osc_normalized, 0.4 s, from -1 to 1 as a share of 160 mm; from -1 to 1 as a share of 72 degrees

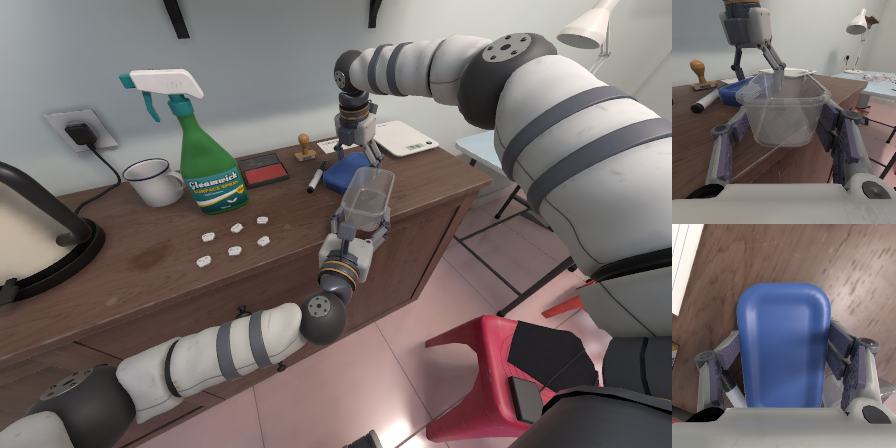R 593 -323 18, 10 -18 -98, -89 -46 0, 97. L 415 -235 27, 71 -71 -3, -71 -71 0, 78. Camera 132 -35 348, 63 -30 -72, -44 -90 0

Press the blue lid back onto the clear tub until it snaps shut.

[0.014, 0.007, 0.044, 0.000, 0.000, 0.000, -0.47, 0.000, 0.000, 0.000, 0.000, 0.000, 0.000, -0.15]
